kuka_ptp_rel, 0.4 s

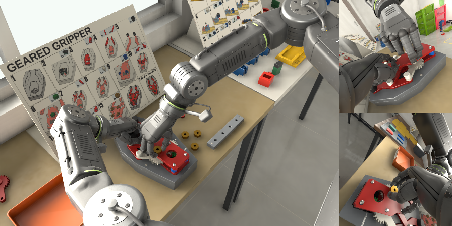R joints 104 37 -116 105 103 -35 -11, 492 -50 79, 0 -2 -100, 32 95 -2, 15, tips 14 25 104, 20 52 104, 5 53 105, -8 35 48, -18 33 44. L joints 79 3 -92 32 139 -80 -74, 557 -43 54, -32 -17 -93, 14 97 -22, 0, tips 27 -65 79, 24 -92 102, 4 -33 53, -8 -32 49, -19 -32 46. Torso joints 605. Base. Camera 200 315 701, 40 -57 -72, -81 -59 1

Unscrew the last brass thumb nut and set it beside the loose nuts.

R: PTP_REL {A1 -7.95, A2 -11.31, A3 10.54, A4 -22.49, A5 15.93, A6 -34.15, A7 -52.59}
R: GRIP(0.2)
R: SET_little({little_x -0.3, little_y 1.0, little_z -0.4})
L: PTP_REL {A1 0.14, A2 0.07, A3 0.02, A4 0.16, A5 0.02, A6 -0.03, A7 0.17}
L: SET_index({index_x 0.3, index_y -1.2, index_z 0.9})
SET_torso({t1 -1.6})
